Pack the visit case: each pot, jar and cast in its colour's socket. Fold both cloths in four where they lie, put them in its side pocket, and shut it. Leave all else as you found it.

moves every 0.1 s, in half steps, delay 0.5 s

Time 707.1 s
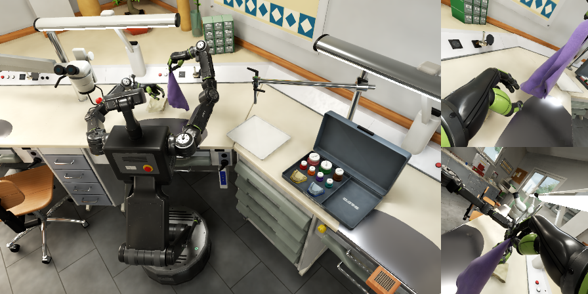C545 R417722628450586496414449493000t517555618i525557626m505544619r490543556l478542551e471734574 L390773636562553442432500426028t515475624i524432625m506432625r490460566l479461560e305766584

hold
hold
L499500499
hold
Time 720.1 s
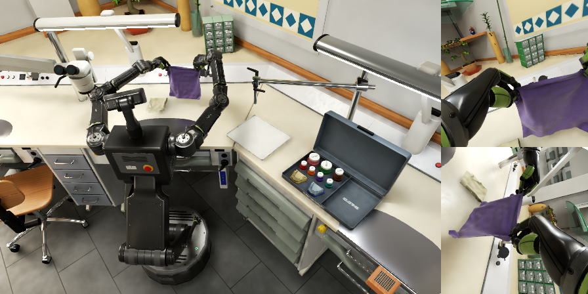C545 R454745665499583555405482525000t517556618i525558626m505544620r490543556l478542551e484740568 L403745670545583533492541409000t519446619i530445626m505458619r490457556l478458551e318735588

R499514513 L497514516
R500518518500504500500 L498518520
R500520521 L498520520
R498520517499504499500 L500520518
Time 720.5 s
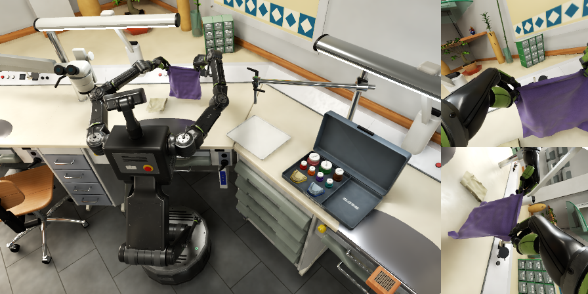C545 R454745665499583555405482525000t517556618i525558626m505544620r490543556l478542551e483740569 L403745670545583533492541409000t519446619i530445626m505458619r490457556l478458551e318735588

R498520509 L499520510
R497518497497502500500 L497518497
R496516483495502503500 L496518483
R497514473493502502500 L494516473
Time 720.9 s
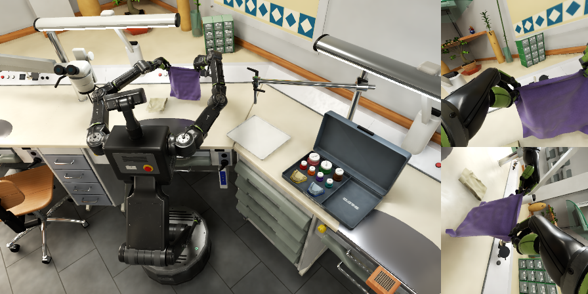C545 R454748669500583555405482527000t517556618i525558626m505544619r490543556l478542551e480740571 L403748674545583533492541409000t519446619i530445626m505458619r490457556l478458551e321737589

R497516468492502503500 L495516469500498500500
R497516468492500503500 L495516469
R498516469490500502500 L495518469
R495516469490500502500 L495518469e481508497
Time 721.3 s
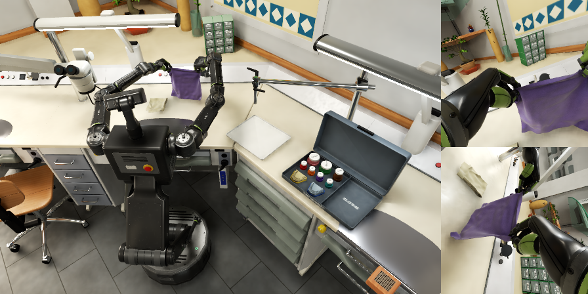C545 R453753671501584554406482529000t517556618i525558626m505544619r490543556l478542551e480742571 L404752675545583533492541409000t519446619i530445626m505458619r490457556l478458551e320740589

R495516469489500503500 L495516469e478506494
R497516468489502503500 L494514468e478506494
R495516466489502503500 L495516466
R497516465488502505500e519508485 L495516466
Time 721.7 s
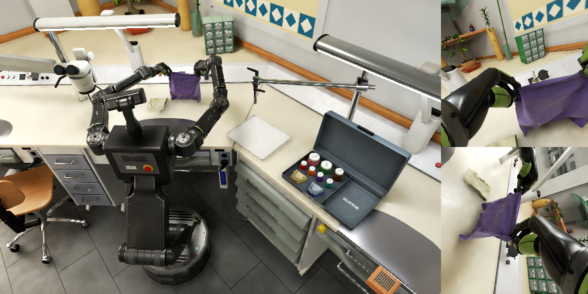C545 R453757665499587549406482531000t517556618i525558626m505544620r490543556l478542551e485746568 L403756669545583534492541409000t519446619i530445626m505458619r490457556l478458551e316742588

R497516465486502506500e520506486 L494516465
R497514465486502506500 L495518463
R495516463488500505500 L495518463
R497516465488500505500 L497516465
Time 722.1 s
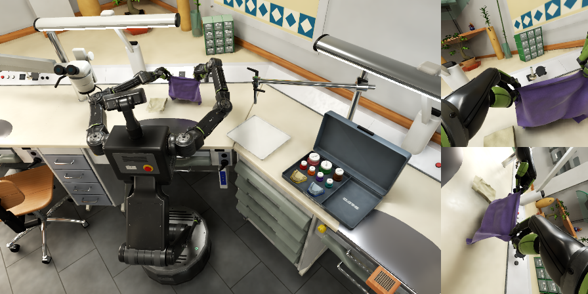C545 R452761659498591542407483533000t517556618i525558626m505544620r490543556l478542551e490749565 L402761663545583534493541409000t519446619i530445626m505458619r490457556l478458551e311744587

R497516465488502505500 L495516466
R495514466488502505500 L495516466
R496510475490500505500 L497512473
R498506485493500502500 L496506483
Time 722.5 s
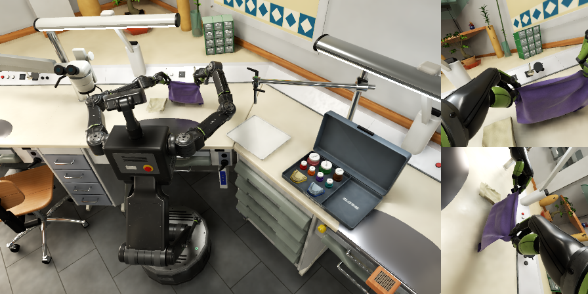C545 R452765651495594533408482536000t517556618i525558626m505544620r490543556l478542551e494751562 L402765655545583534492541409000t519446619i530445626m505458619r490457556l478458551e307746586

R498502490 L497502492
hold
hold
hold
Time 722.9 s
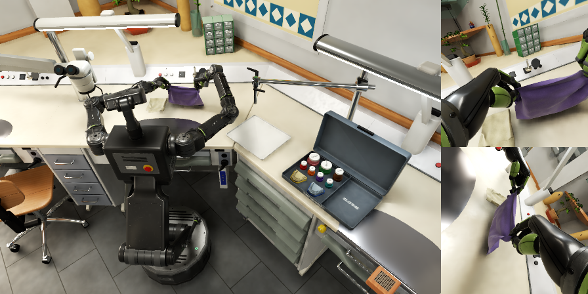C545 R451769644492596525409482538000t517556618i525558626m505544620r490543556l478542551e497754559 L401769648545583534492541409000t519446619i530445626m505458619r490457556l478458551e304749585

R498504493497500503500 L497502492
R498510487495502503500 L496510486
R497518479492502503500 L496518478
R498522472488502505500 L497524470
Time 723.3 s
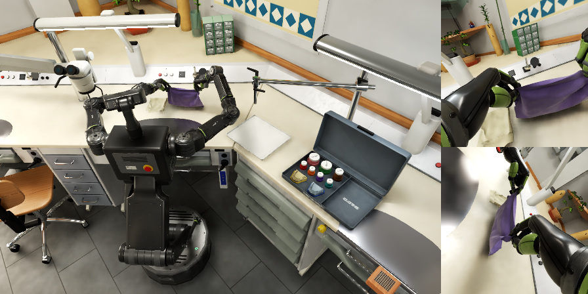C545 R451770643491597523409483538000t517556618i525558626m505544620r490543556l478542551e498754558 L401770647545583533492541409000t519446619i530445626m505458619r490457556l478458551e304749585

R497526468486502506500 L495528466
R497526470486502506500 L494528468e488510495
R497528470486500506500 L495526469e493510496
R495526469489500506500 L495526469
R497526470489502506500e513508482 L497526468
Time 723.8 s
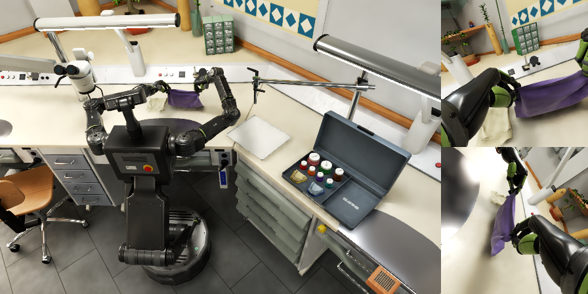C545 R451773640489598519410483540000t517556618i525558626m505544620r490543556l478542551e499756556 L401773644545583533492541409000t519446619i530445626m505458619r490457556l478458551e303752584

R497526470486502506500 L497526468
R498526469488502505500 L495526469
R495524469489502506500 L494526471
R497522470489502506500 L495524469
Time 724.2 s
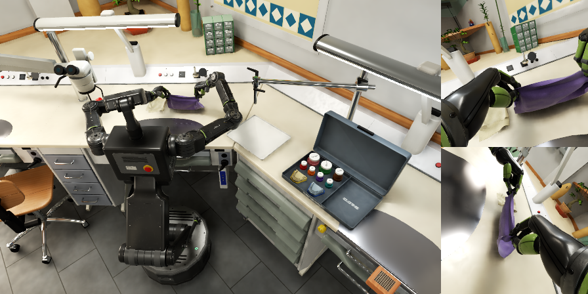C545 R450780633485598509411482542000t517556618i525558626m505544620r490543556l478542551e502760553 L400779637545583533492541409000t519446619i530445626m505458619r490457556l478458551e300755583

R497522470490502505500 L497522468
R496522472490502505500 L495522469
R498522472490502505500 L494522471
R497522470489502506500 L495524469
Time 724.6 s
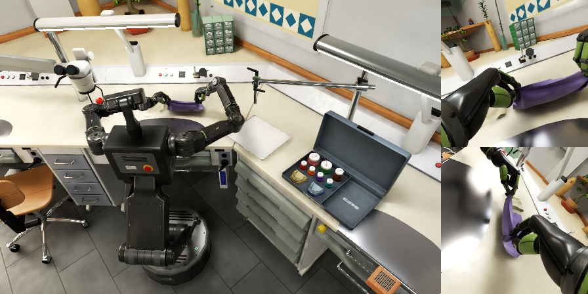C545 R450786627480598500413482545000t517556618i525558626m505544620r490543556l478542551e505762549 L400785631546583533492541409000t519446619i530445626m505458619r490457556l478458551e299759582

R497522470489502506500 L497522470
R496520472492502503500 L497522470e500510497
R497520473495500503500 L496520472e496512496
R497516473495500503500 L494516473e497516495
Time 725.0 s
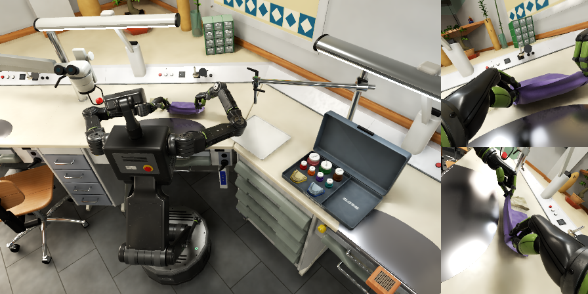C545 R449791621476597494414482548000t517556618i525558626m505544620r490543556l478542551e507765545 L399790624546583533492541409000t519446619i530445626m505458619r490457556l478458551e298763581

R496514475 L496514475500500500500e498512496
R496508480 L496510480
R498506487 L498506487
R498502493 L498502493
